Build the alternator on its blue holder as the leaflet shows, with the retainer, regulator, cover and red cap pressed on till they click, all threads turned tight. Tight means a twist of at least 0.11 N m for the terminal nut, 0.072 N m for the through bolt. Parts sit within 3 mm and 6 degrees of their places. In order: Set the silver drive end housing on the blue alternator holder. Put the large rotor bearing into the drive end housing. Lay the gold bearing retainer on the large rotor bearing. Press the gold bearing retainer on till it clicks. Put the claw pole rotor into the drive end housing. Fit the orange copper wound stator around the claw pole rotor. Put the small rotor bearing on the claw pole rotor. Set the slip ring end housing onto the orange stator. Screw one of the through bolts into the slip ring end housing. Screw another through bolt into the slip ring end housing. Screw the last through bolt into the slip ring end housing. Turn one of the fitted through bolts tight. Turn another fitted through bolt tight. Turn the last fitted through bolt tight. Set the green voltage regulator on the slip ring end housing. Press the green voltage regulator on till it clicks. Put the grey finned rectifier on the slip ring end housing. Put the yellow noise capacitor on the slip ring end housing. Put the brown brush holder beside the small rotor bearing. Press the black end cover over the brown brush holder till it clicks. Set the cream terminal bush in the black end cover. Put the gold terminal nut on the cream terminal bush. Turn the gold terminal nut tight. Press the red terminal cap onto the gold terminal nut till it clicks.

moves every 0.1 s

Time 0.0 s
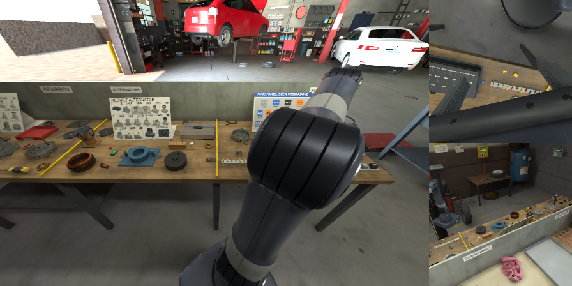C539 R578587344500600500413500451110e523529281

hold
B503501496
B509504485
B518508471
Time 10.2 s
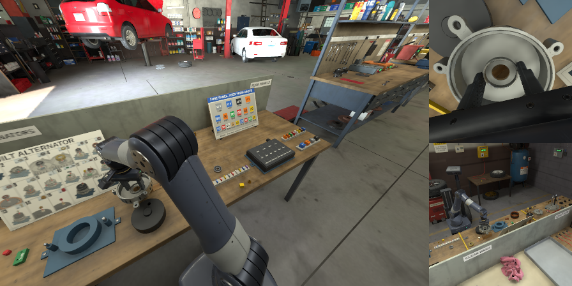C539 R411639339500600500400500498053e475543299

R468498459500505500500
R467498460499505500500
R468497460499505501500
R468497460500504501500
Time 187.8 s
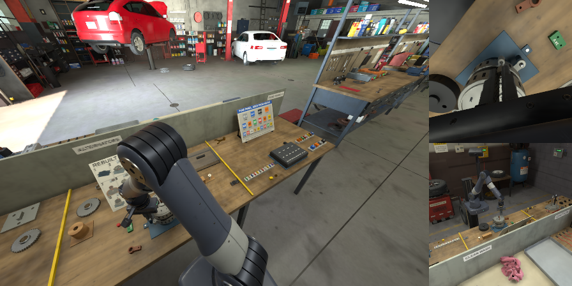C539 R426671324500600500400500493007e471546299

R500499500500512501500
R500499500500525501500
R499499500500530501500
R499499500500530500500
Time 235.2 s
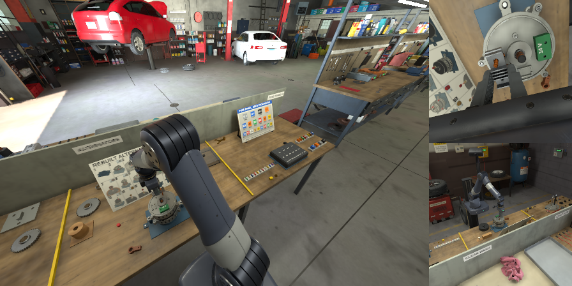C539 R427660350500600500550500413025e476546308

R502505500
R502505500
R502505500
R502505500
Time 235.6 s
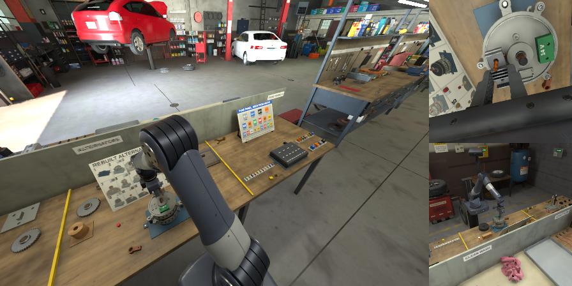C539 R427662350500600500550500413025e476547309

R501505500
R501505500
R501505500
R502505499
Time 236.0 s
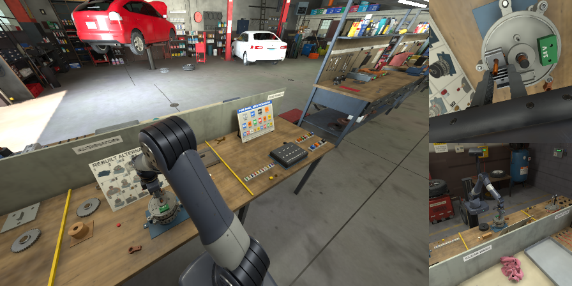C539 R427665350500600500550500413025e474548310

R502504499
R501504500
R501505500
R501505500
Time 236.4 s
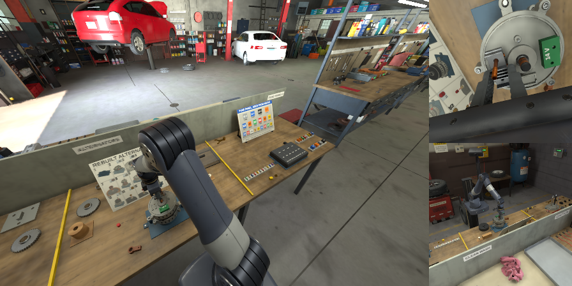C539 R427667350500600500550500413025e473549311

R501505500
R501505500
R502505500
R502503500
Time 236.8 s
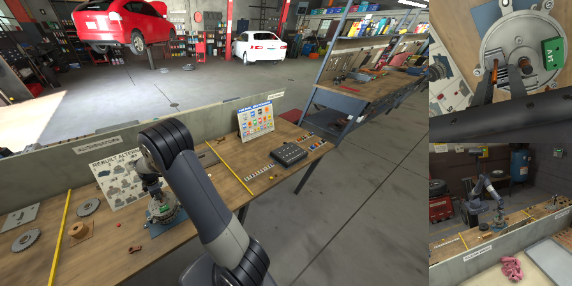C539 R427669350500600500550500413025e472550312

R501499500
hold
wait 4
R502499500500500500510
R502499500500500500509
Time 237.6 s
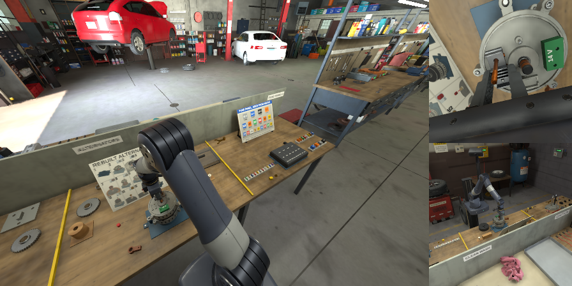C539 R427669350500600500550500413030e473550312

hold
hold
hold
hold
R501484499
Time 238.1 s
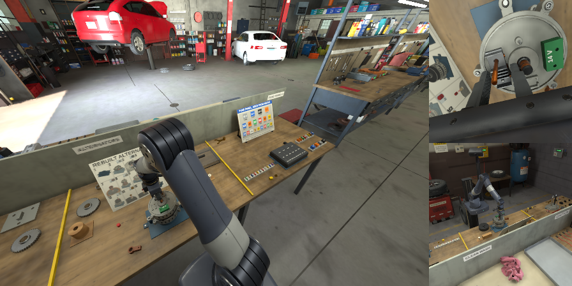C539 R428669350500600500550500413034e473550312

R503467500500500500503
R509457502500502500500
R517459505500504500500
R532475510500505500500
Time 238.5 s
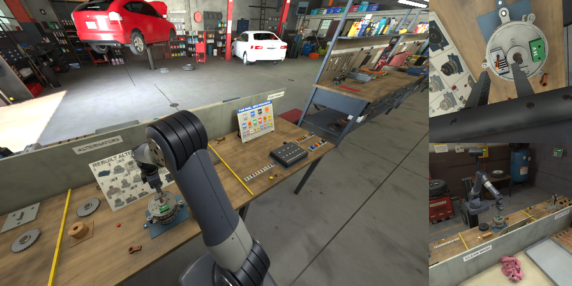C539 R433652352500600500547500412037e481543306

R545494515500506500500
R550506517500506500500
R550511516500506500500
R550512516500507499500
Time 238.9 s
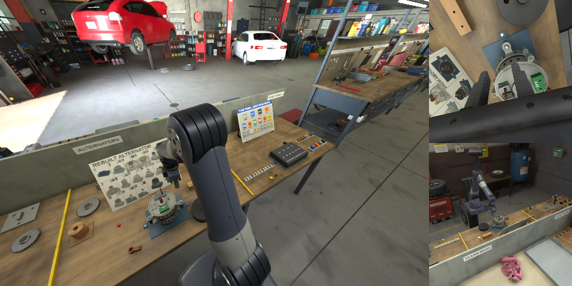C539 R454655359500600500538500408037e490540307

R550512516500508499500
R550512516500508500500
R549512516500508500500
R550512516500509499500
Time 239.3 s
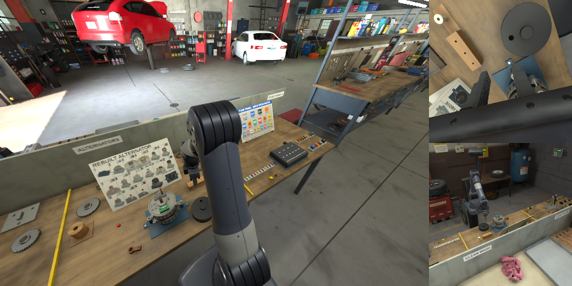C539 R475660366500600499526500403037e498540312

R550512516500509499500
R549512516500509500500
R550512517501510500500
R550512516501510499500
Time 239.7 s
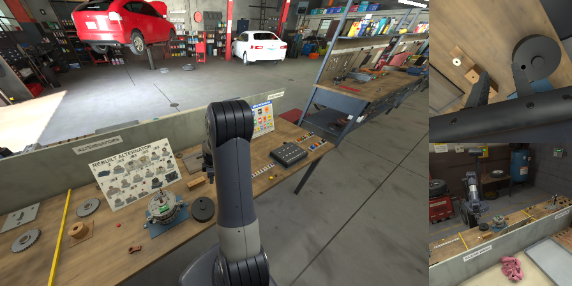C539 R497665373499600500512500401037e507542319

R549512516500509499500
R550512517500510500500
R549512516500510500500
R550512516500510499500
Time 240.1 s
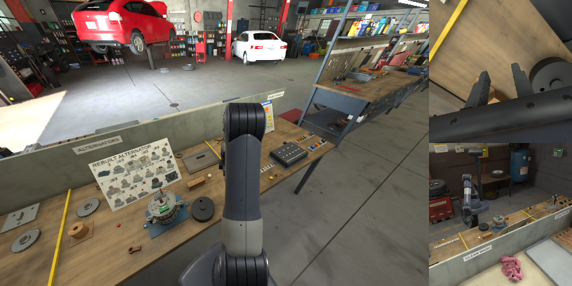C539 R518671380499600499497499400037e516546326

R549511515500509499500
R549511516500509499500
R549512516501509499500
R549512516501509499500
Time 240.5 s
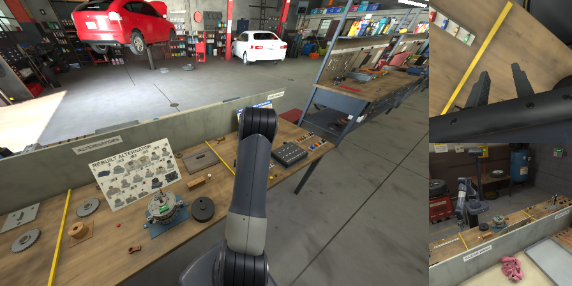C539 R540676387500600499483499401037e528552333

R549512516500509500500
R549512516500509500500
R549512515500509499500
R548511515500508499500
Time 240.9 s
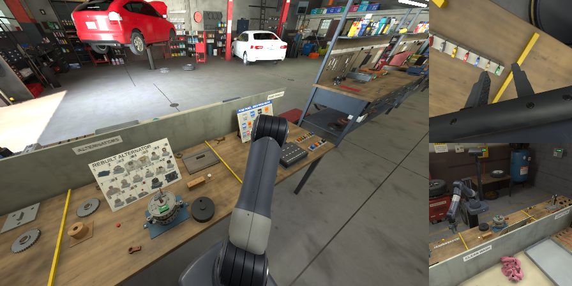C539 R561682394500600499470499405037e540561338

R548511516501507500500
R549511516501507500500
R548512515500507499500
R548512515500506499500
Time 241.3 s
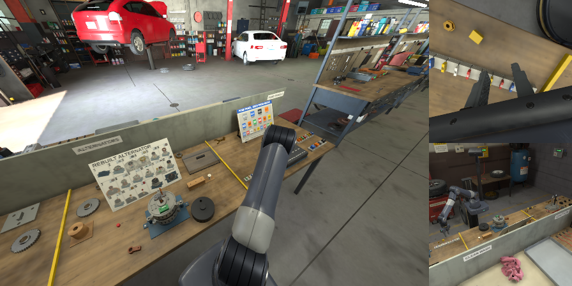C539 R583687401499600499460499408037e552573343

R546513515500506499500
R535516511501504500500
R523519507501503500500
R511514503
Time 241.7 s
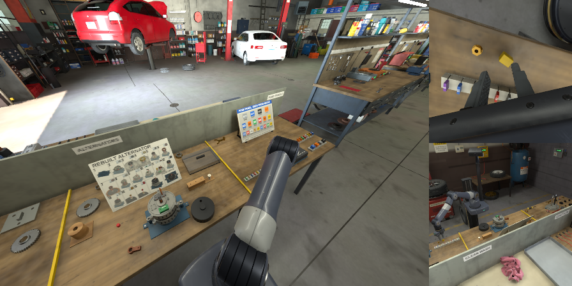C539 R596695405499600499455499411037e560587345

R505507501500501499500
hold
hold
hold
hold
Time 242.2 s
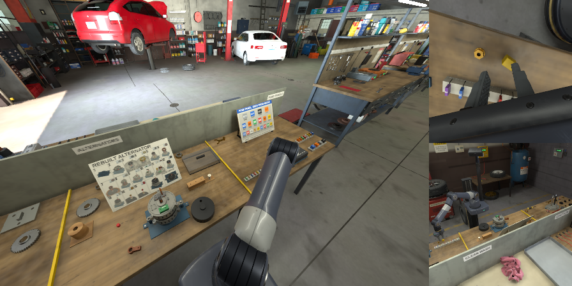C539 R597696405500600499454499411037e561590346

hold
R498499499
hold
R498499499
hold
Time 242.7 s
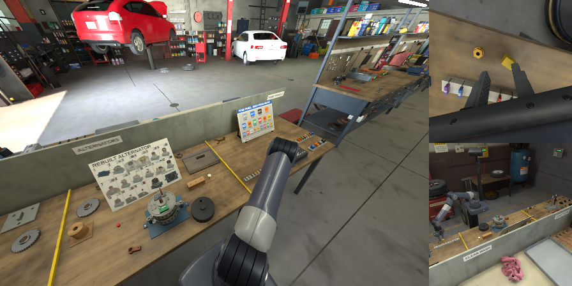C539 R597696405500600499454499411037e561589346

hold
R499500498500493500500
R498501496500486500500
R498501495500483500500
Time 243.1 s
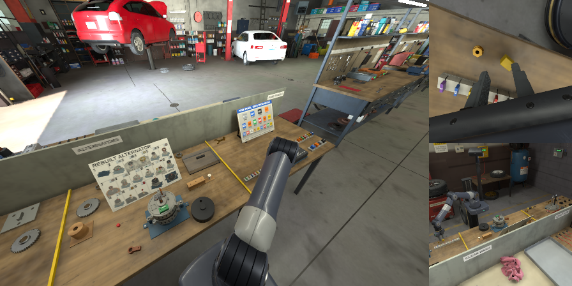C539 R596696405500600499464499407037e561589346

R499501496500482500500
R499501497500483500500
R499501497501483500500
R499500497501483500500
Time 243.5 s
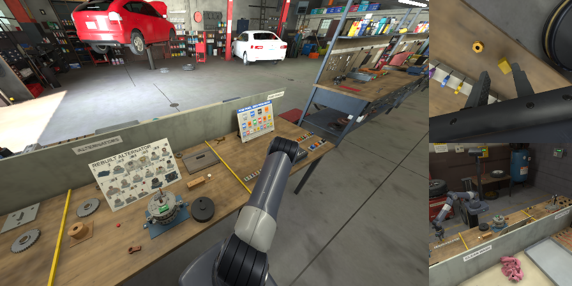C539 R596697404500600500490500401037e561588345

R499501497500483500500
R498504496500484500500
R498506495500486500500
R499509496500492500500
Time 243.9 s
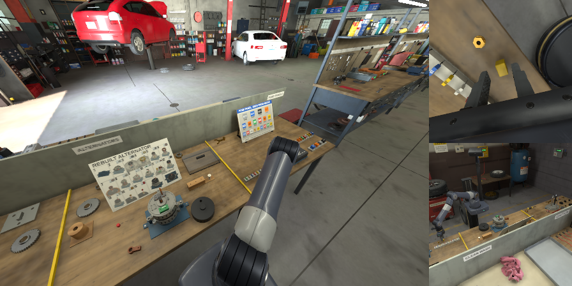C539 R596699402500600500514500401037e561588345

R499511498
R499509499
R499504499
hold
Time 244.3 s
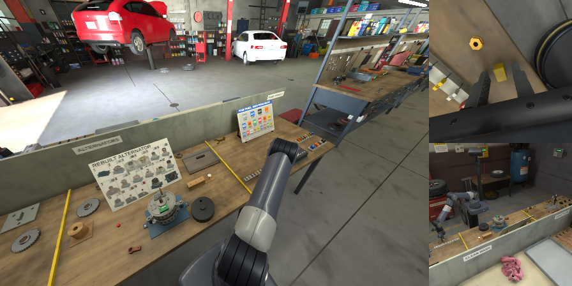C539 R596703402500600499516499401037e562590346

hold
R500499499500500500463
hold
hold
hold
